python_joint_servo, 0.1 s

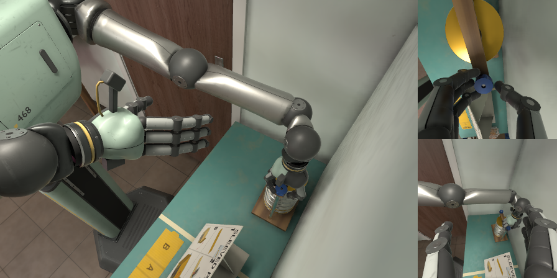R joints 73 49 -42 134 -62 -2 -171, 471 -1 647, 35 82 -45, 93 -33 12, 126, tips 0 -75 145, 23 74 147, 0 74 147, -23 74 147. L joints 67 -4 -9 20 -62 -82 -139, 714 105 283, 1 -1 -100, 88 -47 2, 36, tips 0 22 144, 23 -22 146, 0 -32 148, -23 -18 145. Torso joints 924. Base. Camera 657 -249 988, -25 53 -81, 94 34 -6
right.servo_j([1.270, 0.855, -0.732, 2.343, -1.077, -0.028, -2.985])
right.gripper.move(0.126)
right.move_thumb(0.000, -0.075, 0.145)
right.move_index(0.023, 0.074, 0.147)
right.move_middle(0.000, 0.074, 0.147)
right.move_ring(-0.023, 0.074, 0.147)
left.servo_j([1.174, -0.063, -0.153, 0.346, -1.088, -1.424, -2.430])
left.gripper.move(0.036)
left.move_thumb(0.000, 0.022, 0.144)
left.move_index(0.023, -0.022, 0.146)
left.move_middle(0.000, -0.032, 0.148)
left.move_ring(-0.023, -0.018, 0.145)
torso.move(0.924)
base.move(0.000, 0.000, 0.000)

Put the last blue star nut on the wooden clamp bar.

left.servo_j([1.175, -0.061, -0.154, 0.347, -1.087, -1.426, -2.428])
left.gripper.move(0.045)
left.move_thumb(0.000, 0.029, 0.144)
left.move_index(0.023, -0.028, 0.146)
left.move_middle(0.000, -0.034, 0.147)
left.move_ring(-0.023, -0.030, 0.146)
